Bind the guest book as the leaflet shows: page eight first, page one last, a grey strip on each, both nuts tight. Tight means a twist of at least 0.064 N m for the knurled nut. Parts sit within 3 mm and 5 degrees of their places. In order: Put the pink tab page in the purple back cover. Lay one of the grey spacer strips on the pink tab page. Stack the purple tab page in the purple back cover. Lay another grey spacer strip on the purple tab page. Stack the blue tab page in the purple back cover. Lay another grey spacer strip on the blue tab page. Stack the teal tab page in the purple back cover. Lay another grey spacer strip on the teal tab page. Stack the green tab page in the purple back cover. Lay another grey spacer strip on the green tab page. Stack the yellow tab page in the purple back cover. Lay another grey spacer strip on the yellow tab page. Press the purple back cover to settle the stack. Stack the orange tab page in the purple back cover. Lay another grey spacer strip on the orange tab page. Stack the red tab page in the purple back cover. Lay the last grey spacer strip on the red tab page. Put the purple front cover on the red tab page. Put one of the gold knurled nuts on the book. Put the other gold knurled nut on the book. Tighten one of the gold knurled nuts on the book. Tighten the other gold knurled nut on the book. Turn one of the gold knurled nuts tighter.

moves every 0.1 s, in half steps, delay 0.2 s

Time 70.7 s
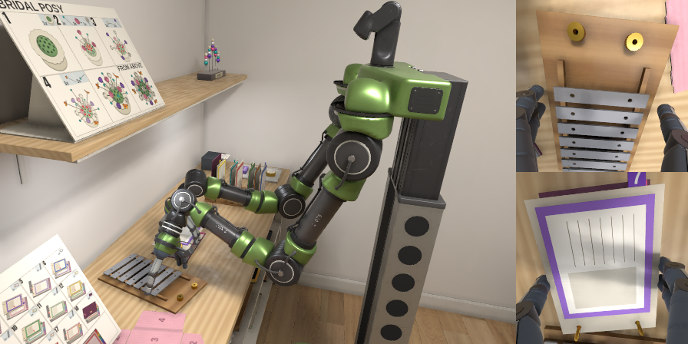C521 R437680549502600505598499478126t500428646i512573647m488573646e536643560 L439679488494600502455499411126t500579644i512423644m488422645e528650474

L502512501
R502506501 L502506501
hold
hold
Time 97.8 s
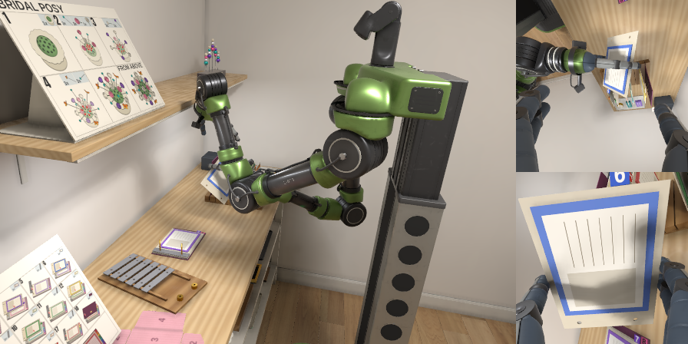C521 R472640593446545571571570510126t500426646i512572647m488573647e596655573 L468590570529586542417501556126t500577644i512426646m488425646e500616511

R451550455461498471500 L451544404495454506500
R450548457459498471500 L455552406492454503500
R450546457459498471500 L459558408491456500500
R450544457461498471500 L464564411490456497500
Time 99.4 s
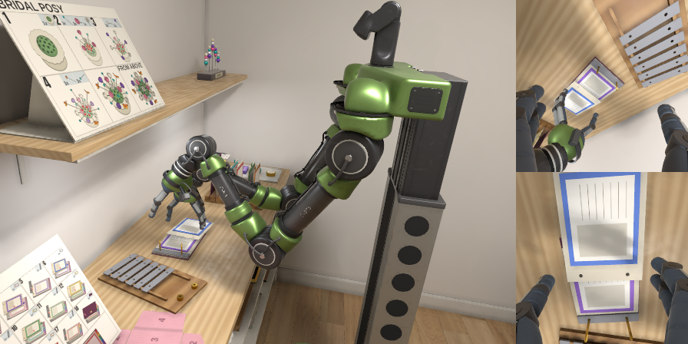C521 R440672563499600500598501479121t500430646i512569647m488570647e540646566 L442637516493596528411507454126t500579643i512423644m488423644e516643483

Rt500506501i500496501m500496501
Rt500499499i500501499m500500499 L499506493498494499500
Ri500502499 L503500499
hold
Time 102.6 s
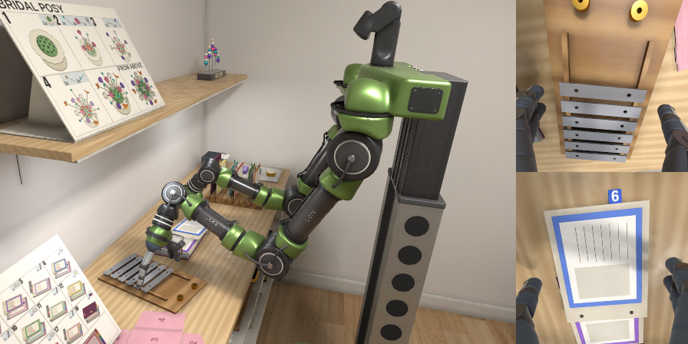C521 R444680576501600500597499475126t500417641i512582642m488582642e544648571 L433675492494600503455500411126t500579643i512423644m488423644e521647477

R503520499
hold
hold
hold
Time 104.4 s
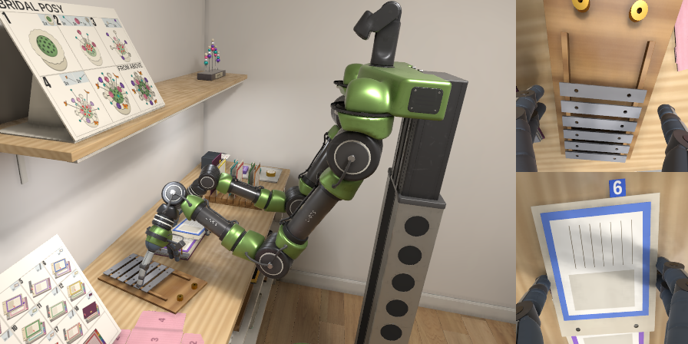C521 R444685576500600500597500475126t500427645i512571647m488571647e546649571 L433675492494600503455500411126t500579643i512423644m488423644e521647477

R500498500
R500494500
R500490500
R502484501
R503478499
R503474499
R501472498
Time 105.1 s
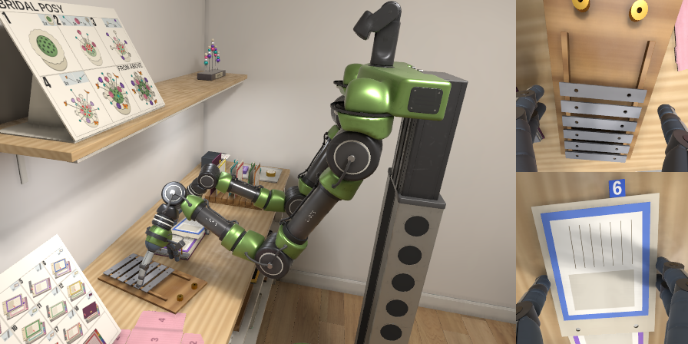C521 R444684576500600500597500475126t500427645i512571647m488571647e545649571 L432675492494600503455500411126t500579643i512423644m488423644e521647477

R500478500
R502488501
hold
hold
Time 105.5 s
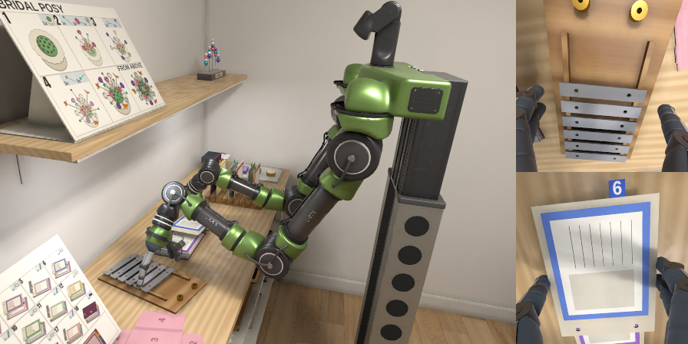C521 R444680576500600500597500475126t500427645i512571647m488571647e544648571 L433674492494600503455500411126t500579643i512423644m488423644e521647477

hold
R498486490503500499500
R496474480505498498500
R492464471507498499500
R492466467507496499500
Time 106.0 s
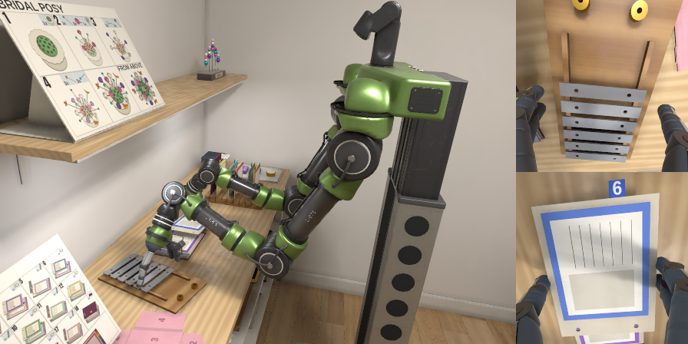C521 R444679575501600501597500475126t500427645i512571647m488571647e544648570 L433674492494600503455500411126t500579643i512423644m488423644e521647477

R490472462509496500500
R489478459510496498500
R487482458510496498500
R488484461510496498500
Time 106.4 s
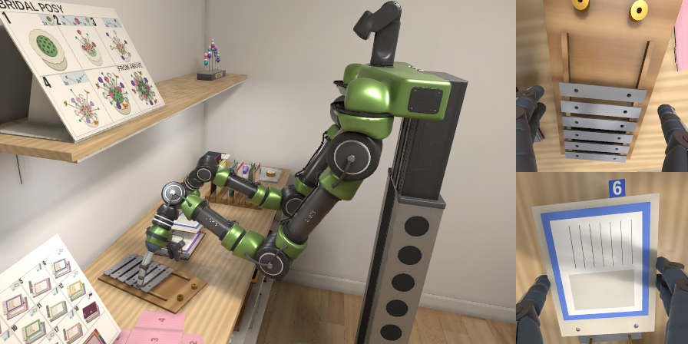C521 R442674570501600505597500477126t500427645i512571647m488571647e541647568 L433675492494600503455500411126t500579643i512423644m488423644e521647477

R494490472507496499500
hold
hold
hold
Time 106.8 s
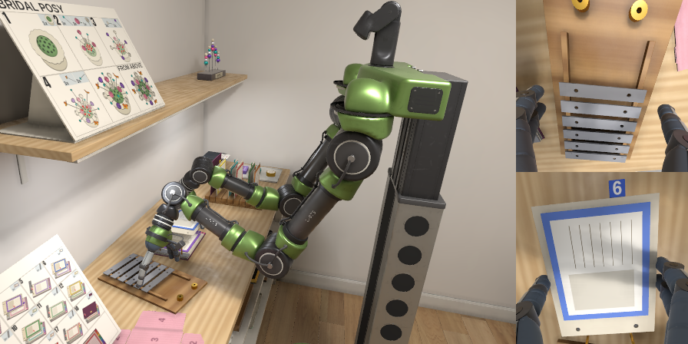C521 R440671564502599511598500479126t500427645i512571647m488571647e538645565 L432675492494600503455500411126t500579643i512423644m488423644e521647477

R497498479
R494498454
R488498434
R489500432
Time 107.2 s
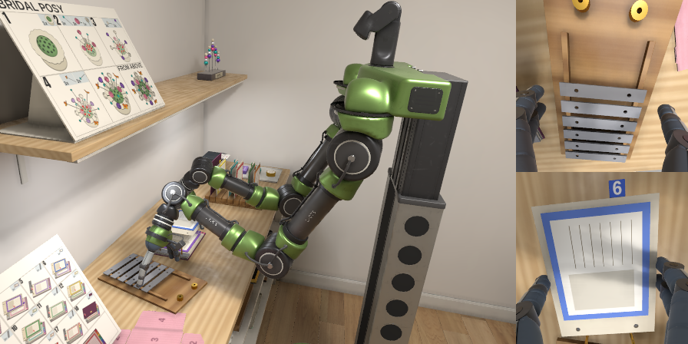C521 R440671562502599511598500479126t500427645i512571647m488571647e537645564 L433674492494600503455500411126t500579643i512423644m488423644e521647477

R490504444499500502500
R495508462
R499508479
hold
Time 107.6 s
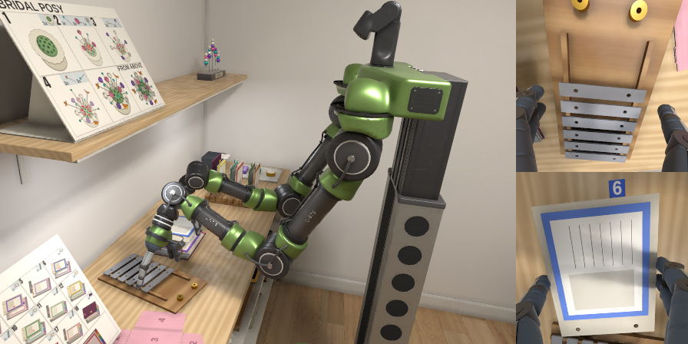C521 R438672552502599511598501479126t500427645i512571647m488571647e535643560 L432675492494600503455500411126t500579643i512423644m488423644e521647477

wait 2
R500500500
R500504500500498500500
R500506500
R502510501
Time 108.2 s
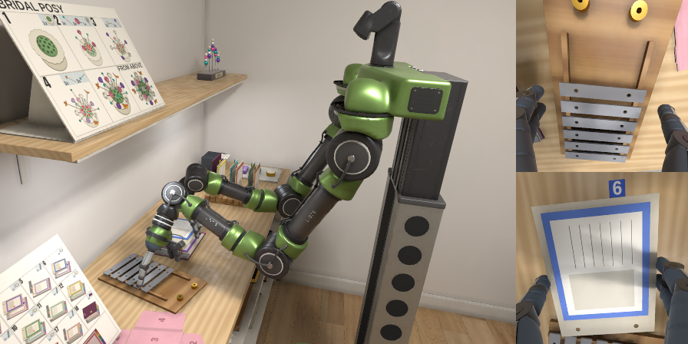C521 R437673550501599511598501479126t500427645i512571647m488571647e535643559 L433675492494600503455500411126t500579643i512423644m488423644e521647477

R502510501
R502512501
R503508499
hold
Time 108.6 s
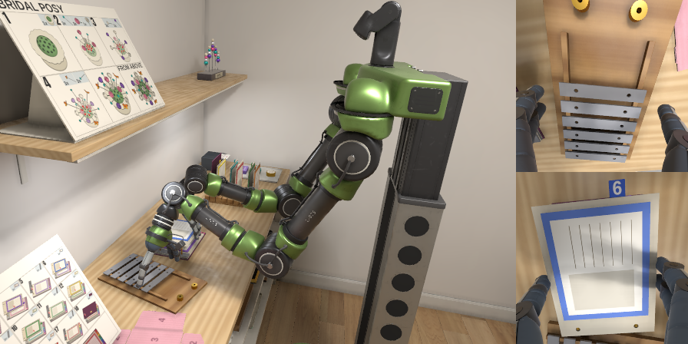C521 R437675550501599511598501480126t500427645i512571647m488571647e535643559 L433675492494600503455500411126t500579643i512423644m488423644e521647477

hold
hold
R502508501 L503512499499500502500
R502520501 L503526499
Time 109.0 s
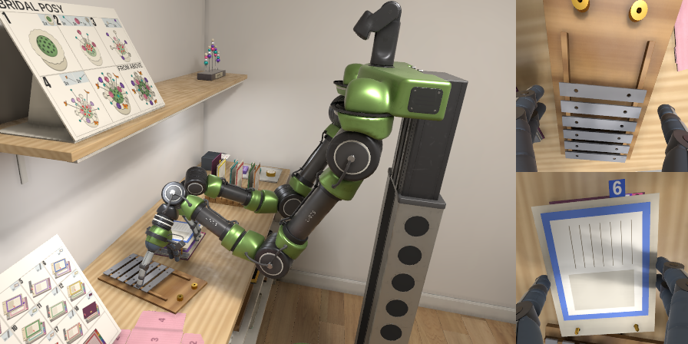C521 R437676550501599511598501480126t500427645i512571647m488571647e535643559 L433675492494600503455500411126t500579643i512423644m488423644e521647477

R502532501 L503534499497500501500
R502534501 L503532499
R502532501 L502526501
R502526501 L502522501
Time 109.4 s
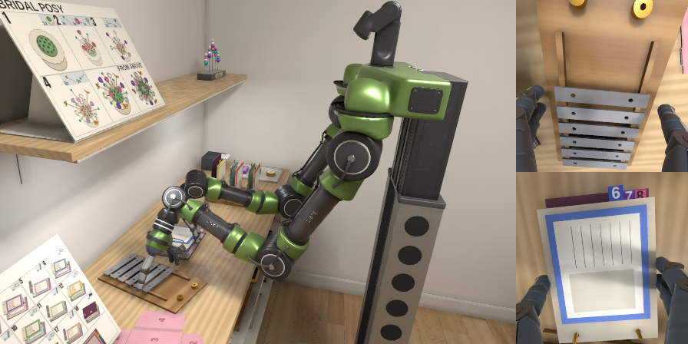C521 R437679550501599511598501480126t500427645i512571647m488571647e536643559 L433679492493600503455499411126t500579643i512423644m488423644e522647477

R503516499 L502512501
hold
L503500499
R502500501
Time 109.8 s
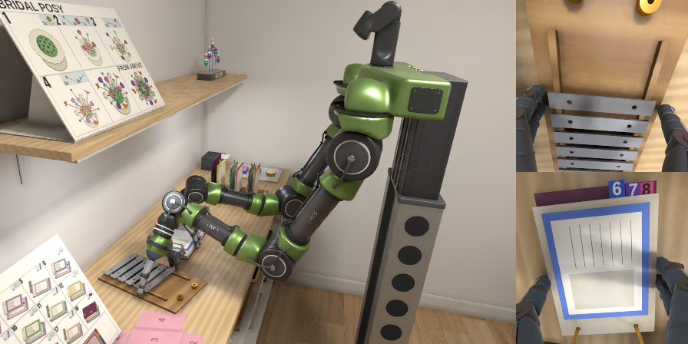C521 R437684550502599511598501480126t500427645i512571647m488571647e537644560 L433682492494600502455499411126t500579643i512423644m488423644e523648477

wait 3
Rt500504501i500496501m500498500 Lt500493502i500507502m500506502
Rt500501500i500500501m500500501 Lt500499501i500499500m500499500
Rt500498500i500501500m500501500 Lt500494502i500504502m500504502
Rt500497500i500503500m500502500 Lt500495501i500503501m500504501
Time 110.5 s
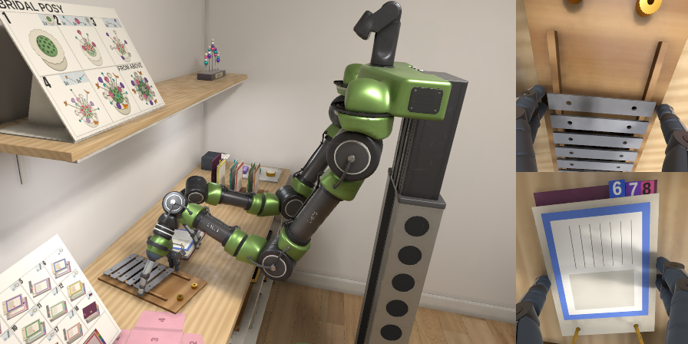C521 R437684550501599511598501480126t500427645i512571646m488572646e537644560 L433682492493600502455499411126t500576644i512426645m488425645e523648476

Rt500496499i500503499m500503499 Lt500493502i500508502m500508502
Rt500494497i500507497m500507497 Lt500492503i500509503m500508503
Lt500491503
Ri500504498m500504498 Lt500490503i500507502m500507502
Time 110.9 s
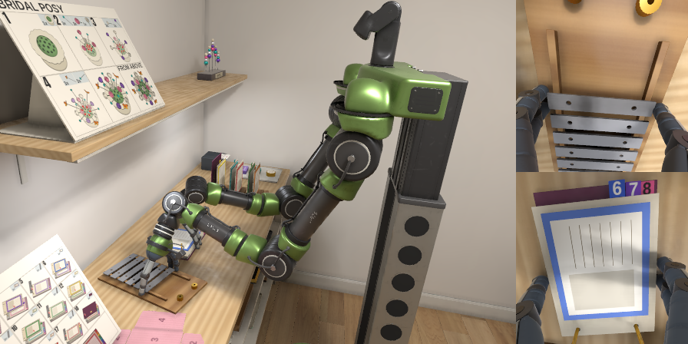C521 R437684550501599511598501480126t500423644i512575646m488575646e537644560 L433682492493600502455499411126t500572645i512428646m488428646e523648476

hold
hold
R502482501 Li500508502
R502452501
R510424507503500504500
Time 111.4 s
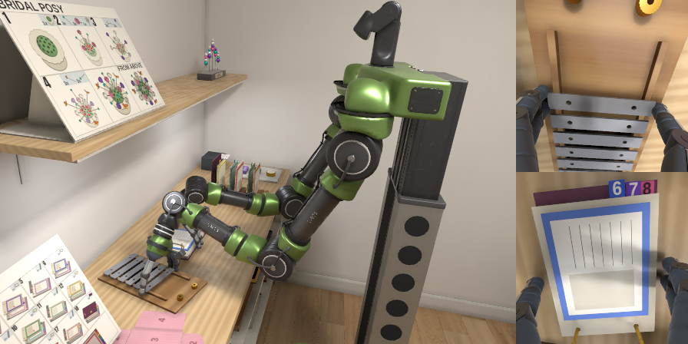C521 R437684550501599511598501480126t500419642i512579644m488580644e537644560 L433682492493600502455499411126t500571646i512428646m488429646e523648476

R525414521507500508500
R548422542513502518500
R572438562520502528500
R589450578526502533500 L502486501
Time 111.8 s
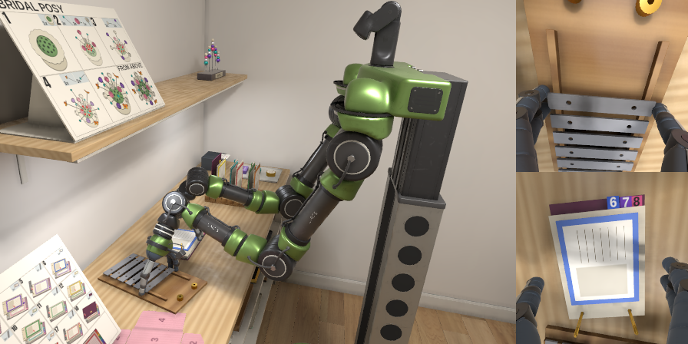C521 R438674551499599512598503480126t500419642i512579644m488580644e537644560 L433682492493600502455499411126t500571646i512429646m488429646e523648476

R597458584531504536500 L502464501
R599460583534504535500 L502450505500504500500
R599460578534506535500 L501450512500512500500
R598458573535506533500 L501462525500524500500
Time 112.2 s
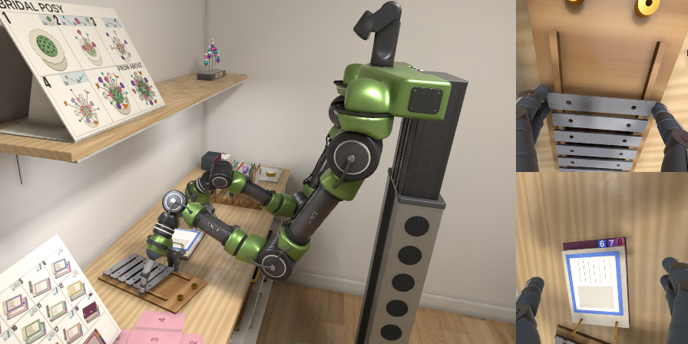C521 R451664563483595525595522480126t500419642i512579644m488580644e554652563 L433681492493600502455499411126t500571646i512429646m488429646e522647477

R595456570537508534500 L500470536500536500500
R593456564538508532500 L502478546500544500500
R593456560539508530500 L502482550501548498500
R594454558539508530500 L502486550503550499500
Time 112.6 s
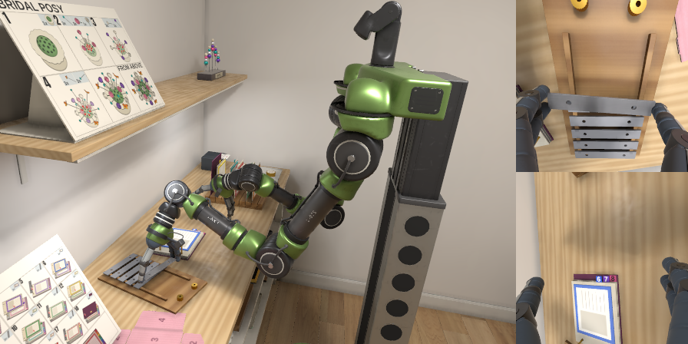C521 R467657576465583543588545484126t500419642i512579644m488580644e577656569 L433673495494600503445499417126t500571646i512429646m488429646e521647478

R592452557539510530500 L502488550503550499500
R592448557539510529500 L502488550502548501500
R592446557539510529500 L504488551500548500500
R592446557540510527500 L502488550500548500500
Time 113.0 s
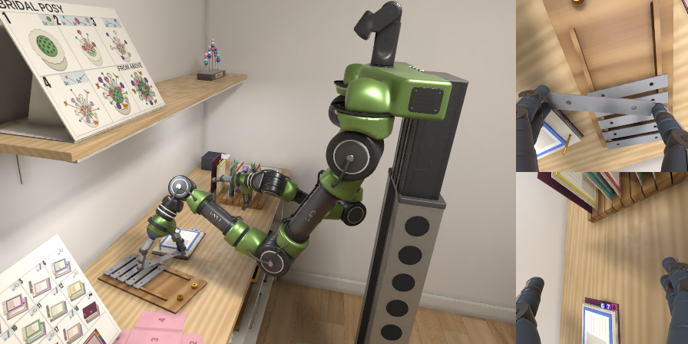C521 R482649587454564561578563492126t500419642i512579644m488580644e598655575 L433671504496600505424500436126t500571646i512429646m488429646e522647479

R592444557540510527500 L502488550500550500500
R590442556540510527500 L502488550502550501500
R591440554540510527500 L503488548502548501500
R592440553540512527500 L503490548502548501500
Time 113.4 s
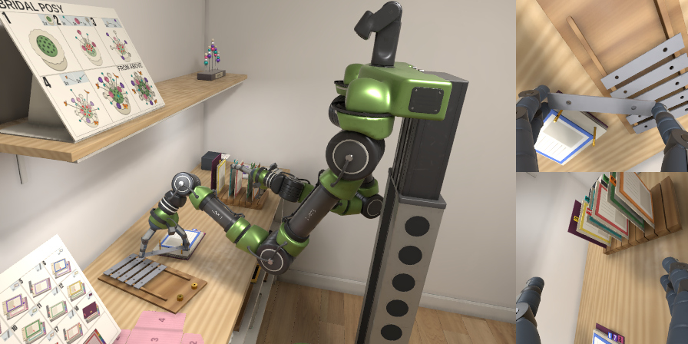C521 R497639597450541576566575504126t500419642i512579644m488580644e617649582 L433669513498600506408500460126t500571646i512429646m488429646e522646481

R594438553540512527500 L504490551500548500500
R593436551540514527500 L504492551500550500500
R593436546540514527500 L504492551500548500500
R586440538537514525500 L503494544502544501500
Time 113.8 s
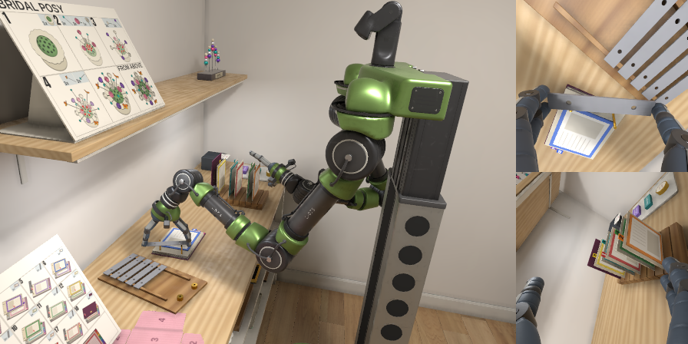C521 R513629607450515585554582518126t500419642i512579644m488580644e633640584 L433668521499600506401500488126t500571646i512429646m488429646e521646483

R573450528530512520500 L504494538502536501500
R552464517522508513500 L503496526502526501500
R528478507
hold
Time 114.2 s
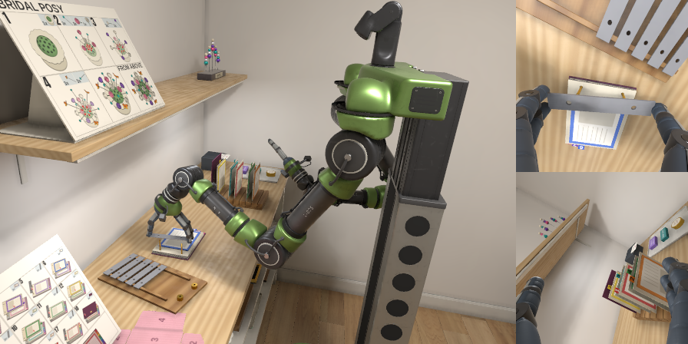C521 R528618614457489589545584532126t500419642i512579644m488580644e646632572 L433667530501600506401500514126t500571646i512429646m488429646e520644485

hold
hold
hold
hold
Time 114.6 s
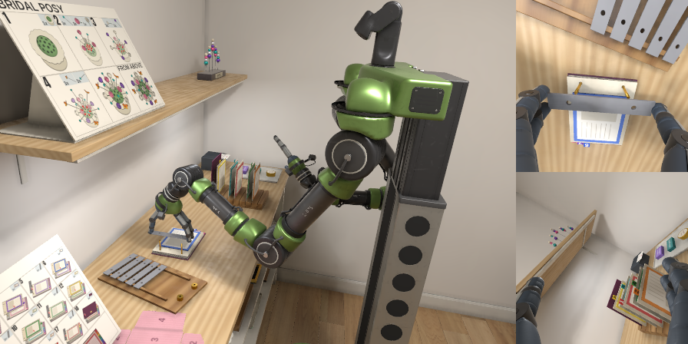C521 R531616615459483589543583535126t500419642i512579644m488580644e647630567 L433666531501600506402500520126t500571646i512429646m488429646e519644485

hold
R504500497 L502498496
hold
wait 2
R501498498 L502514501503502499500
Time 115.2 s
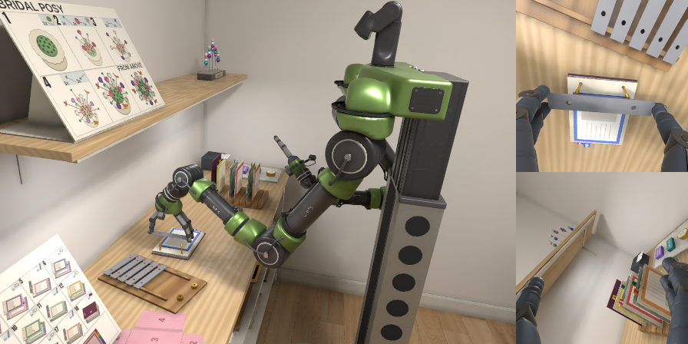C521 R531616615459483589543583535126t500419642i512579644m488580644e647630567 L434666531501600507402500520126t500571646i512429646m488429646e519644485

L500528504504504500500
L500534504506504501500
L501526503504502500500
L502518501
L503516499
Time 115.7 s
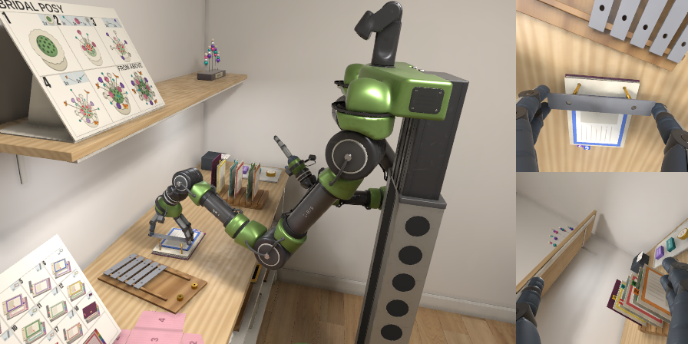C521 R531616615459483589543583535126t500419642i512579644m488580644e647630567 L433670532502600508402500522126t500571646i512429646m488429646e520645484

L501516498
L501516498
hold
hold
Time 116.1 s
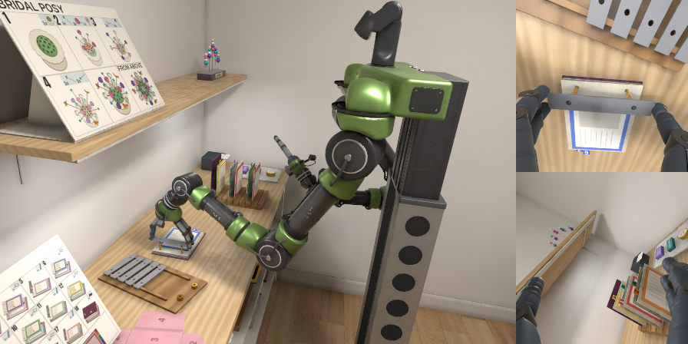C521 R531616615459483589543583535126t500419642i512579644m488580644e647630567 L433673532502600509402500522126t500572646i512429646m488429646e521645483

hold
hold
L503502499
L503506499
L501506498
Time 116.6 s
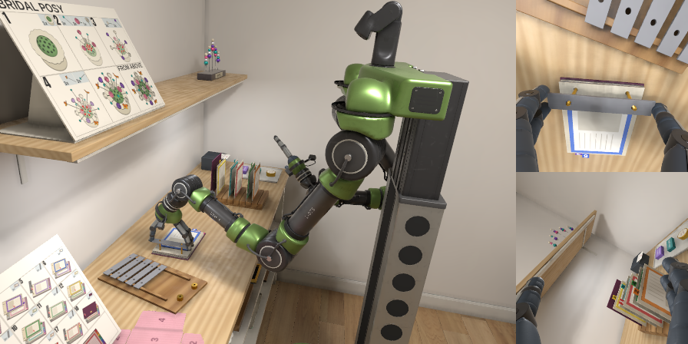C521 R531616615459483589543583535126t500419642i512579644m488580644e647630567 L433675532502600509402500522126t500571646i512429646m488429646e521646483

L500504500
hold
L503502499
hold
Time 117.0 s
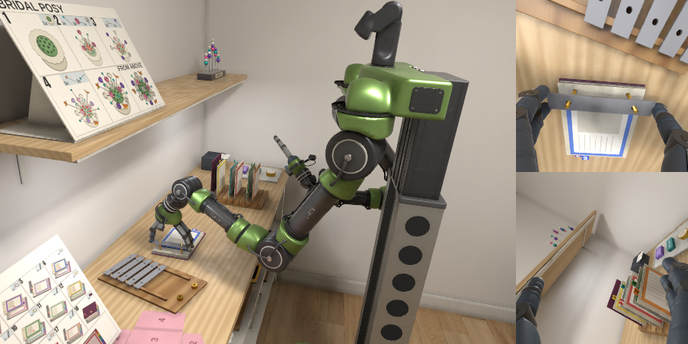C521 R531616615459483589543583535126t500419642i512579644m488580644e647630567 L433676532502600509402500522126t500572646i512429646m488429646e522646483

L504502497
hold
L502504496
L501516498
L501528498
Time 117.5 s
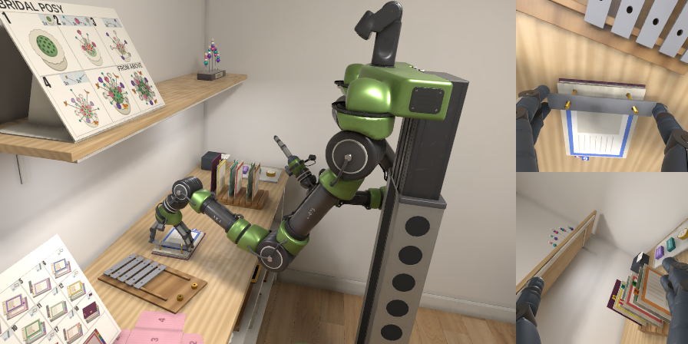C521 R531616615459483589543583535126t500419642i512579644m488580644e647630567 L433676532502600510402499522126t500572645i512429646m488429646e522646483

L503536499
L503538499
hold
L501510498
